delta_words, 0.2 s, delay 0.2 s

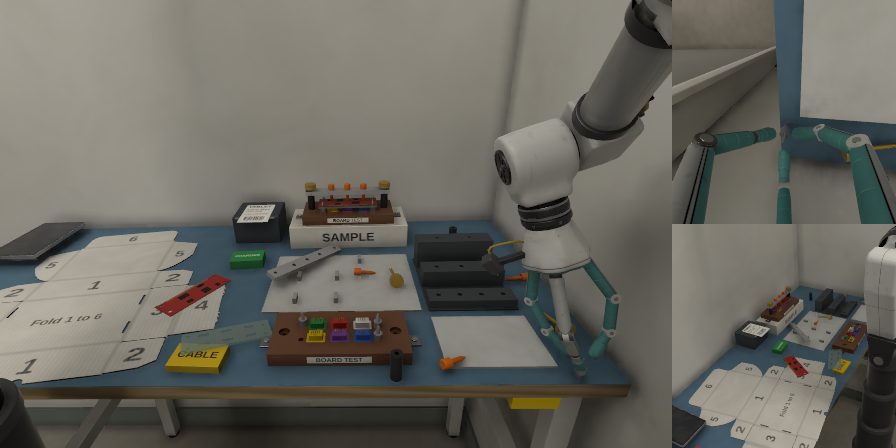R 330 397 411, 31 93 -19, 53 0 85, 23, tips 0 -18 199, 15 9 200, -15 9 200. Base. Camera 435, -2 41 91, 100 4 0

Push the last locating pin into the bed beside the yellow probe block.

R right 3 down 21 near 2 tipaway 0 close 1t500500500i500500500m501499500 B500500500
